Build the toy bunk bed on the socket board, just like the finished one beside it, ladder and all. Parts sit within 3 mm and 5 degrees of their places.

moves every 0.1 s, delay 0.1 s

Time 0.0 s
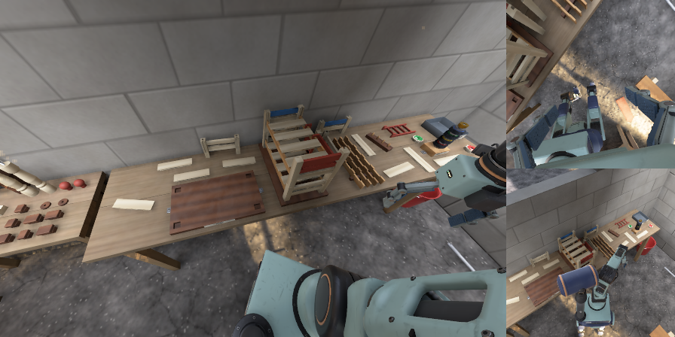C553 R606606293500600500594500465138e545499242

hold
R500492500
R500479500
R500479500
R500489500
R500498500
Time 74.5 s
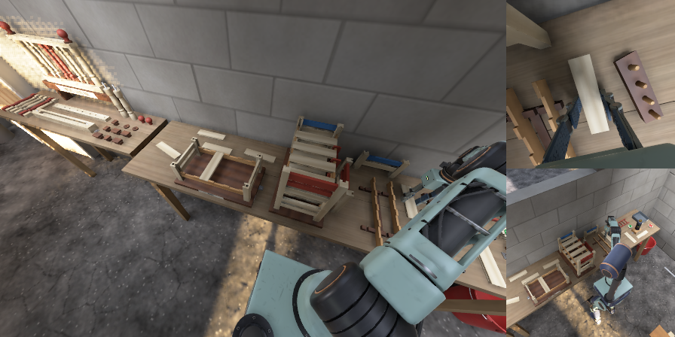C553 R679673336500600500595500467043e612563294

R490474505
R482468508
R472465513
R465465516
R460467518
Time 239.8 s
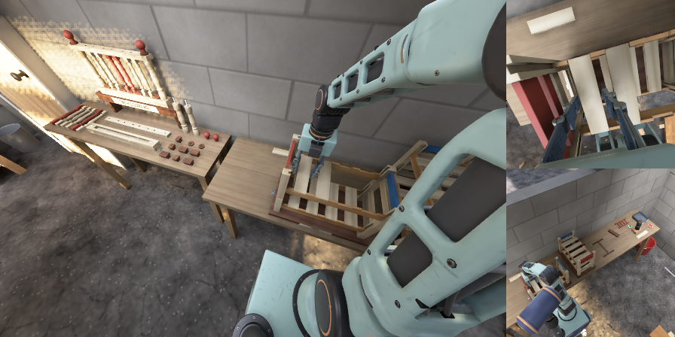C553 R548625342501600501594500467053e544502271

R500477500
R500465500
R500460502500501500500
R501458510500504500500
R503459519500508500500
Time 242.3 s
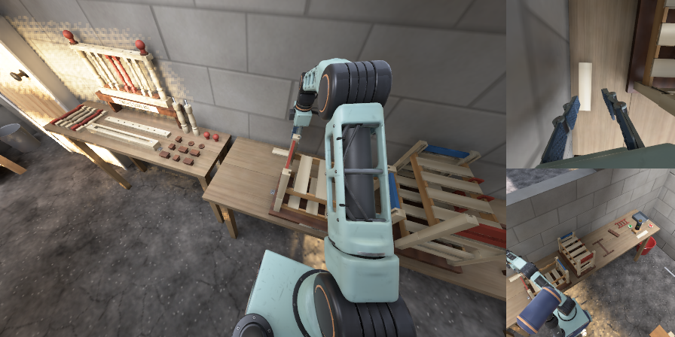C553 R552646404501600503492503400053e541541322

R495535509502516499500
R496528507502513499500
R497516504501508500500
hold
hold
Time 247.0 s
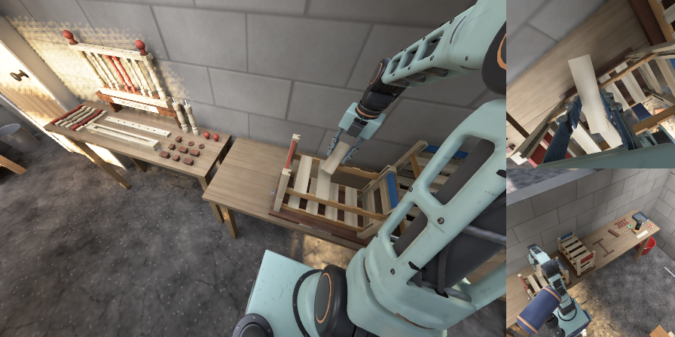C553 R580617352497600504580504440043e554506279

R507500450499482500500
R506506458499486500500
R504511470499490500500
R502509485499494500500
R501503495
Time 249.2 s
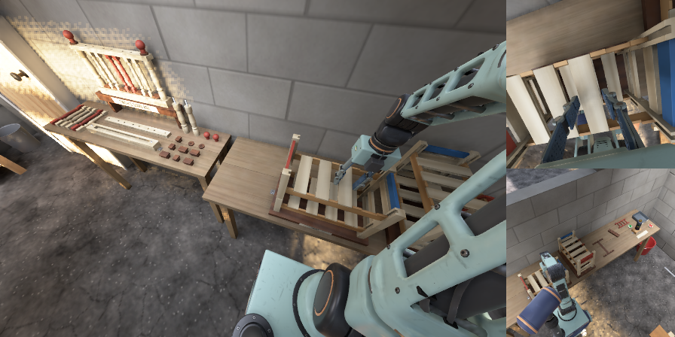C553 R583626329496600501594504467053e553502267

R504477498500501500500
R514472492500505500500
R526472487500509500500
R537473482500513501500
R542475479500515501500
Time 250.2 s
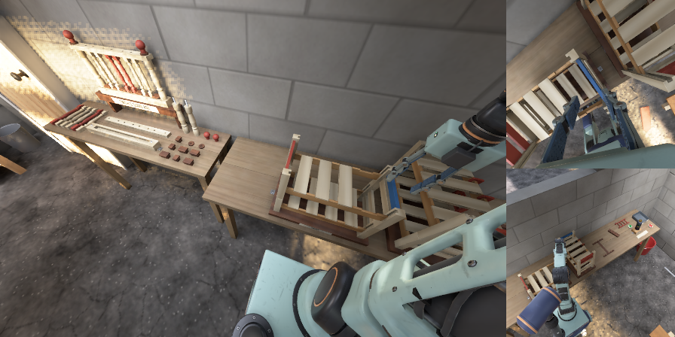C553 R615601313496600504574506433053e555501258

R547485477500517500500
R548491477500517500500
R549497475500517500500
R550500475500518500500
R549500475501518500500
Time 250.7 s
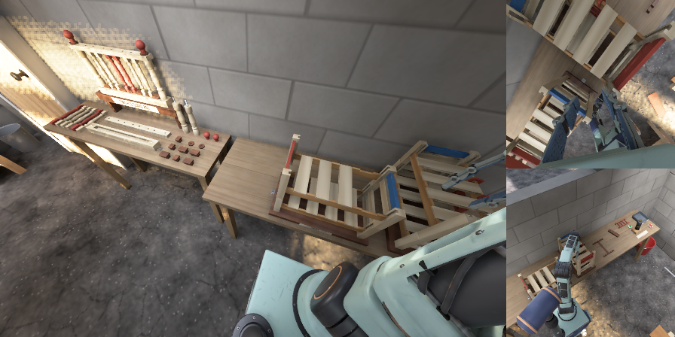C553 R639596301496600506551507414053e564503262

R550500475501518499500
R550500475500517499500
R550500475500517499500
R550500475501518499500
R549500475501518499500
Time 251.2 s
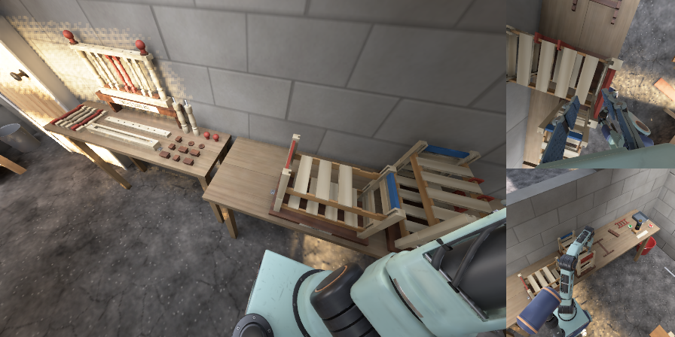C553 R665595287498600507520508402053e581511266

R550500475501518499500
R548503477501517499500
R545508478501516499500
R538522481500513499500
R531536485500511499500
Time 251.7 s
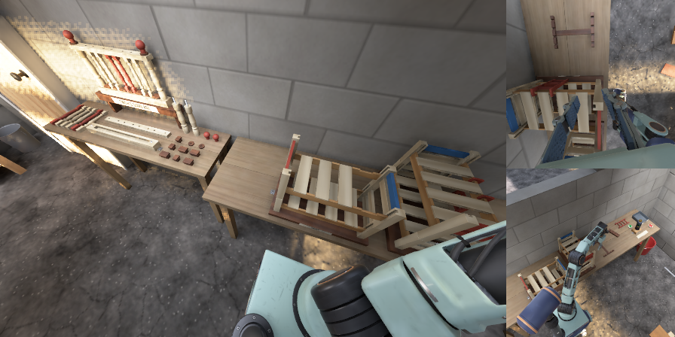C553 R691597274501600509487509401053e603526265

R526544488501509499500
R524546488501508499500
R522543489500508499500
R518535492500507499500
R510519496
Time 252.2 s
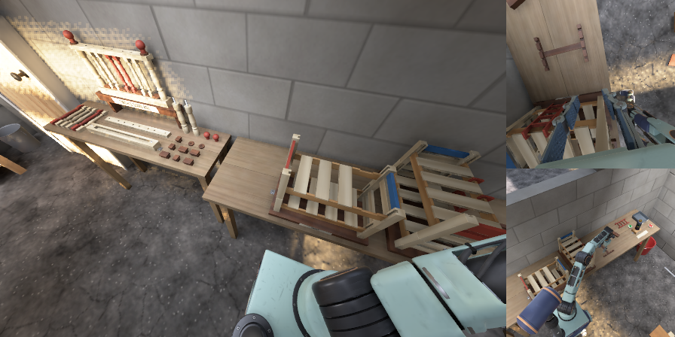C553 R706619266502600509470510405053e616542263

R503506498
hold
R500499500
hold
hold
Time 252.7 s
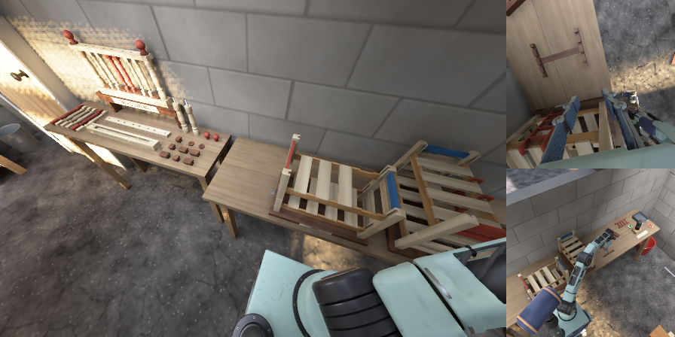C553 R708624265504599510467510406053e618545262

B500499500
B500497500
B500495500
B500493500
B500490500
B500488500
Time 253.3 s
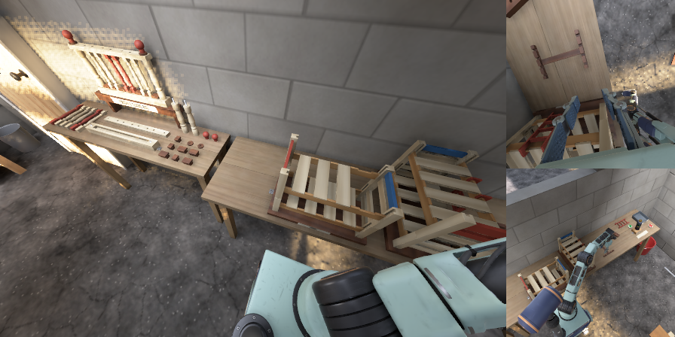C553 R708624265504599510467510406053e618545262

B500486500
B501484500
B501482500
B500480500
B500479500
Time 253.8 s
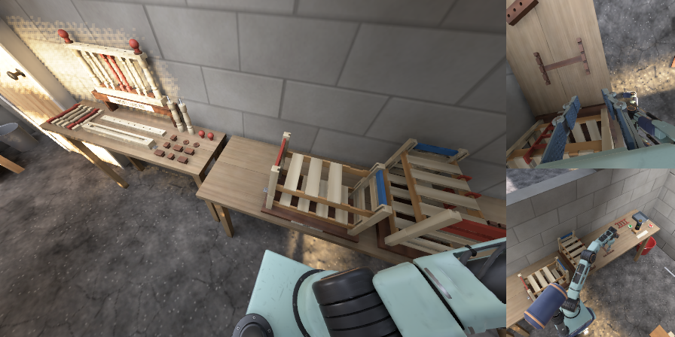C553 R708624265504599510467510406053e618545262

B500477500
B501475501
B501473501
B501471500
B500470500
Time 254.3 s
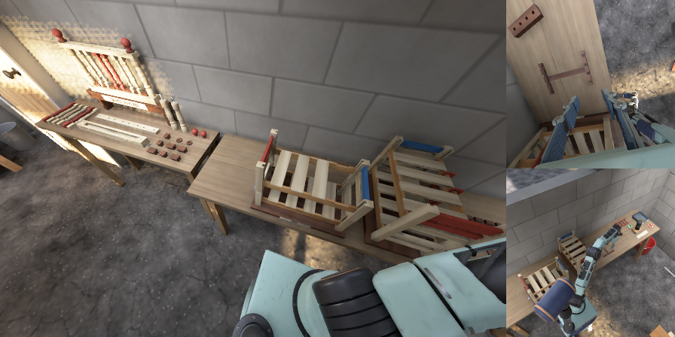C553 R708624265504599510467510406053e620545261

B500469500
B500467500
B501466500
B501464500
B501464500
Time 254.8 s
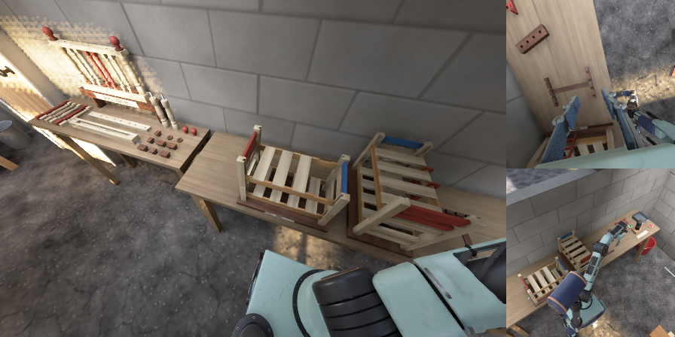C553 R708624265504599510467510406053e618545262

B501462501
B501462501
B500462500
B500461500
B501460500
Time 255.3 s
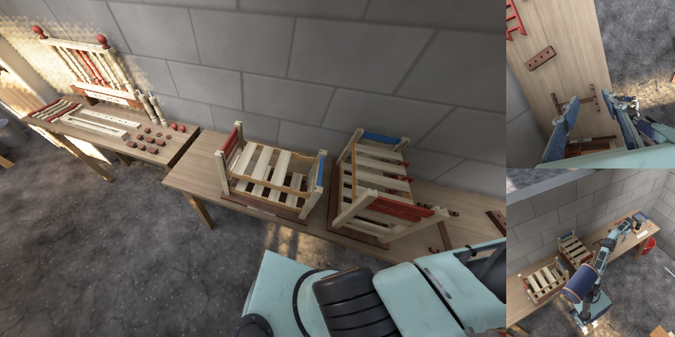C553 R708624265504599510467510406053e618545262

B501460500
B501459500
B501459501
B501460501
B501459500
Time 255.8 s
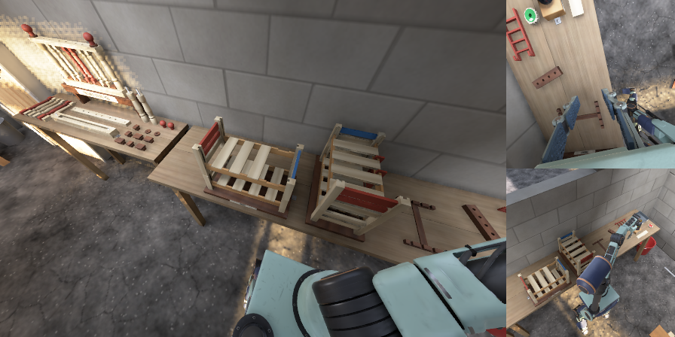C553 R708624265504599510467510406053e618545262

B500460500
B500459500
B501460500
B501461500
B501461501
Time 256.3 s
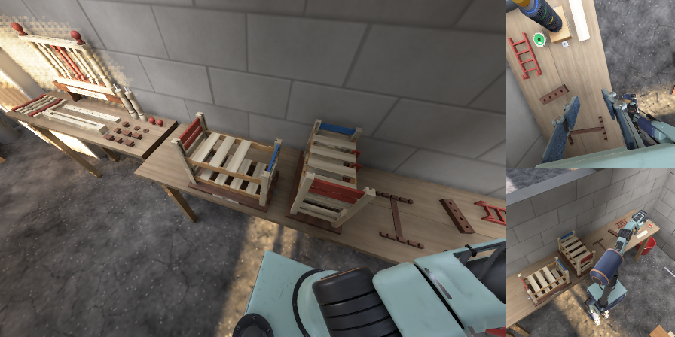C553 R708624265504599510467510406053e618545262

B501462501
B501463500
B500464500
B500465500
B500466500
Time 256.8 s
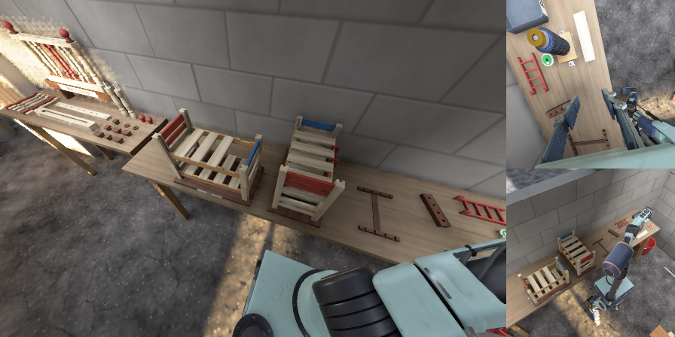C553 R708624265504599510467510406053e618545262

B501468500
B501469500
B501470500
B500472500
B500473501
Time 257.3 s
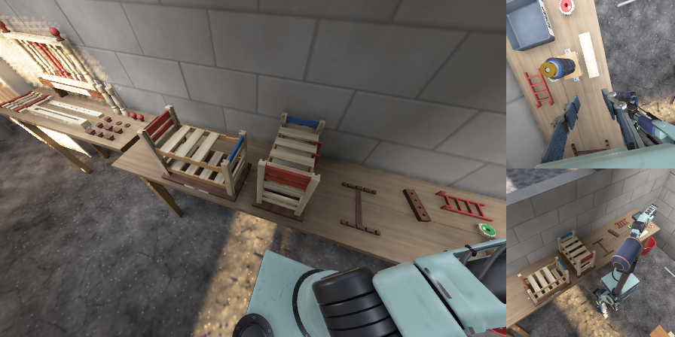C553 R708624265504599510467510406053e618545262

B500475501
B501477500
B501479500
B501481500
B500482500
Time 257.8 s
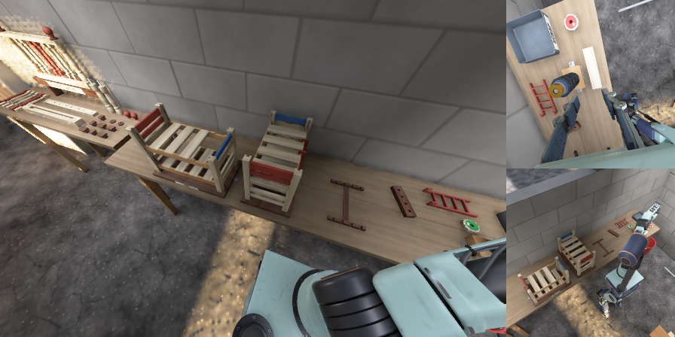C553 R708624265504599510467510406053e618545262

B500484500
B500487500
B500489500
B500491500
B500493500
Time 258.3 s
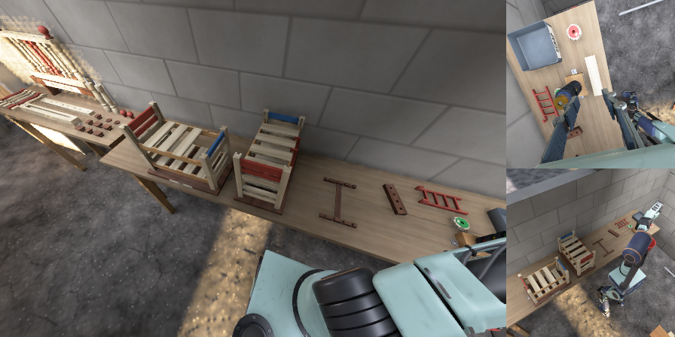C553 R708624265504599510467510406053e618545262

B500495500
hold
hold
hold
hold
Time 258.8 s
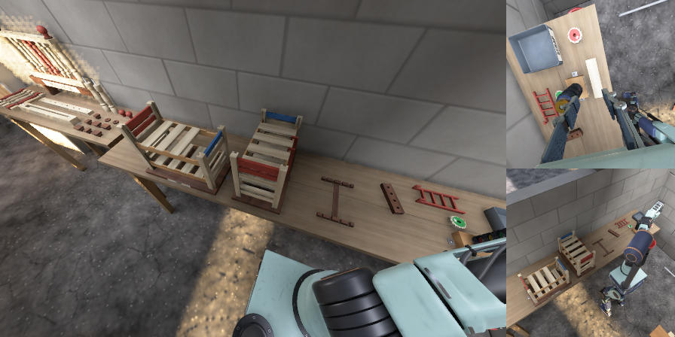C553 R708624265504599510467510406053e618545262

hold
R500514499
R500530499500501500500
R500542499
R500547499501501500500
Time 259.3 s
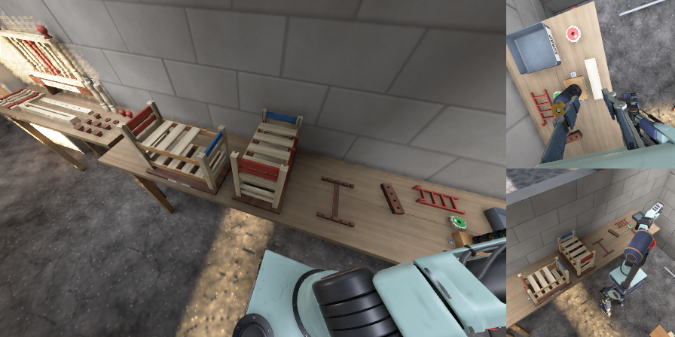C553 R708630264504599510467510406053e619546262

R500549499
R501549500
R501547500
R500547500
R500542500
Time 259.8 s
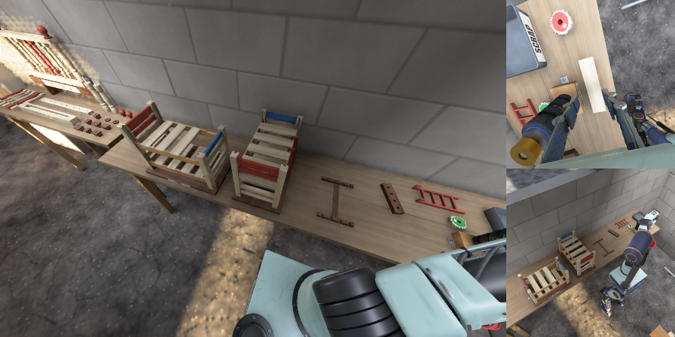C553 R708656264503599510466511407053e623556263

R500534500
R500525500
R500517500
R500509501
hold
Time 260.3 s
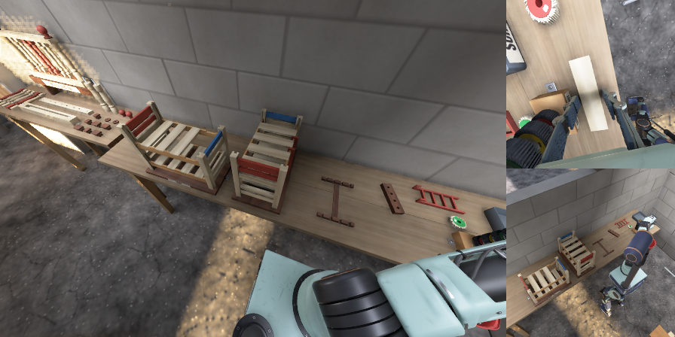C553 R708673264503599510466511407053e627565263

hold
R500500500500500500460
R500500500500500500460
R500500500500500500460
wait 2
R500500500500500500460
